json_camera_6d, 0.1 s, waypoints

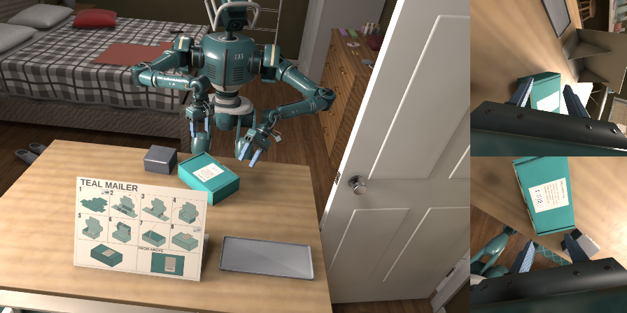R -143 -104 1328, -6 79 62, -73 39 -57, 60. L 48 19 1300, -47 88 -7, -62 -39 -68, 60. Base. Camera 973, 7 -79 -61
{"right": {"position": [-0.143, -0.104, 1.328], "rotation": [0.685, 0.482, -0.546, -0.726, 0.387, -0.569], "gripper": 0.060}, "left": {"position": [0.048, 0.019, 1.300], "rotation": [0.625, 0.279, -0.729, -0.623, -0.385, -0.681], "gripper": 0.060}, "base": [0.000, 0.000, 0.000]}

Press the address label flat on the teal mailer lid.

{"done": true}
